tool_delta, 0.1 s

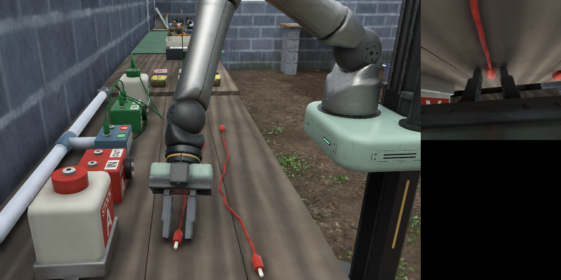R -55 381 530, -4 71 -71, 100 0 -6, 28. Base. Camera 397, 0 37 93, 100 0 0

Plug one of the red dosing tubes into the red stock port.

R501500501500500500472
